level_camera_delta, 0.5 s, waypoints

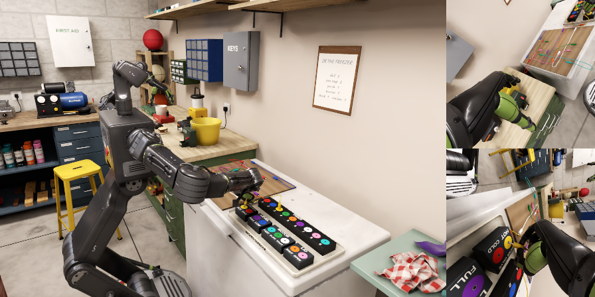R 105 622 1061, 42 82 38, -70 2 71, 1, tips 17 35 106, 19 56 108, 7 45 63, -10 43 56, -22 42 51. L -354 319 1635, -1 100 0, -100 -1 0, 96, tips 15 12 123, 21 -106 124, 4 -106 125, -13 -107 122, -28 -104 102. Base. Camera 686, 0 34 94, 100 0 0

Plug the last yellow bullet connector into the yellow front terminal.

R489498488500500500499t502508497i501492496m500500500r500500500l500500500 L500500500
